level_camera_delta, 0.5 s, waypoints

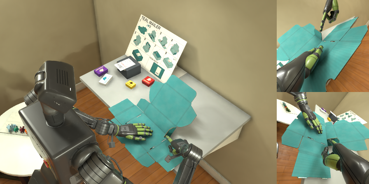R 166 1218 793, -2 100 9, -30 -9 95, 0, tips 32 83 87, 23 144 96, 5 40 64, -9 37 58, -21 38 55. L -30 1282 924, 31 95 8, -92 32 -22, 25, tips 56 -104 74, 27 -139 102, 5 -148 107, -17 -142 101, -40 -123 85. Base. Camera 2047, -1 70 71, 100 1 0

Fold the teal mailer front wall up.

R424514441520516505500t501500500i503499501m500500500r500500500l501500500 L493408506493502529502i500496495m500498497r500497497l500500500 B500500500
